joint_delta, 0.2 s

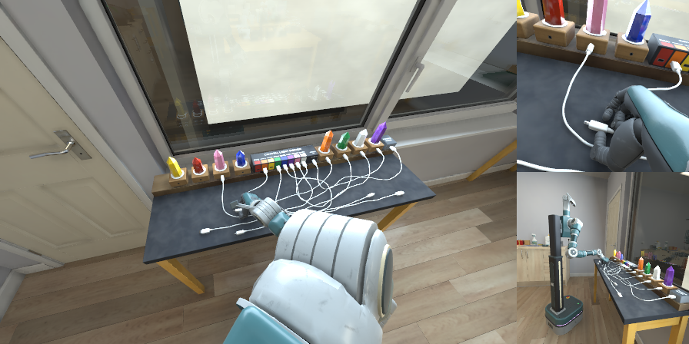R joints -28 13 23 115 11 -49 54, 372 -368 3, 37 24 -90, 57 -82 1, 9, tips 18 30 106, 18 64 108, 6 43 74, -10 41 65, -21 40 59. Torso joints 774. Base. Head -58 48. Camera 92 -70 694, 36 -56 -75, -84 -54 0

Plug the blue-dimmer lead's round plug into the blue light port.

R484539492489547522474501t500499500i500500500m500500500r500500501l500500501
